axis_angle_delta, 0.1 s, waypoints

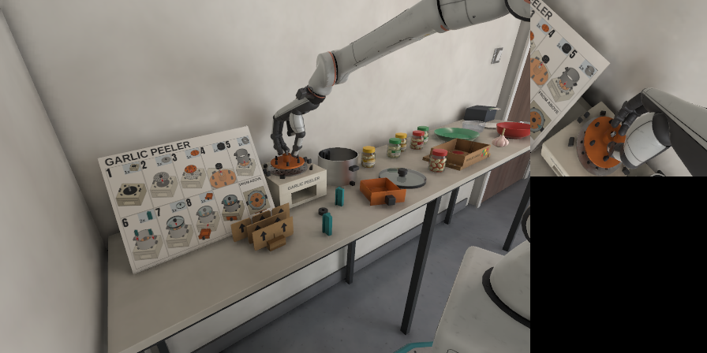R 708 -66 165, 3 4 -100, 100 -3 3, 26, tips 21 43 176, 34 94 178, 8 86 176, -14 60 81, -31 59 73. Base. Camera 172 574 463, 65 -63 -42, -72 -69 -8

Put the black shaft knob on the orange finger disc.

position: -1.6 0.3 2.8; rotation: -0.31 -0.80 -0.52 0.2; gripper: 3.7; thumb: 0.0 -0.5 0.0; index: 0.0 0.2 0.0; middle: 0.0 0.8 0.2; ring: 0.0 -0.2 0.8; little: 0.1 -0.3 0.8
base: 0.0 0.0 0.0
